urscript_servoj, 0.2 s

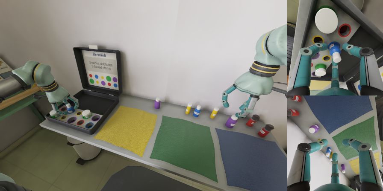R joints 104 35 -80 87 152 -137 -15, 528 -200 180, 0 0 -100, -52 85 0, 45, tips 0 -31 147, 27 15 147, -27 15 147. L joints 92 90 -85 97 -124 106 36, 393 578 54, 17 0 -98, 47 88 9, 45, tips 0 31 147, 26 -15 147, -26 -15 147. Torso joints 244. Base. Head 20 36. Camera 107 32 475, 76 28 -59, 34 -94 0
servoj([1.8083, 0.6046, -1.4050, 1.5109, 2.6611, -2.3911, -0.2657]) # right
rq_move(174) # right
set_thumb([0.000, -0.031, 0.147]) # right
set_index([0.027, 0.015, 0.147]) # right
set_middle([-0.027, 0.015, 0.147]) # right
servoj([1.6086, 1.5689, -1.4792, 1.6989, -2.1660, 1.8428, 0.6231]) # left
rq_move(174) # left
set_thumb([0.000, 0.031, 0.147]) # left
set_index([0.026, -0.015, 0.147]) # left
set_middle([-0.026, -0.015, 0.147]) # left
set_torso([0.244])
set_base([0.000, 0.000, 0.0000])
set_head([0.3495, 0.6293])

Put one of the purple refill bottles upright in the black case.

set_thumb([0.000, -0.031, 0.146]) # right
servoj([1.6435, 1.5576, -1.4399, 1.6879, -2.2092, 1.9462, 0.5715]) # left
rq_move(165) # left
set_thumb([0.000, 0.033, 0.147]) # left
set_index([0.028, -0.017, 0.147]) # left
set_middle([-0.029, -0.017, 0.147]) # left
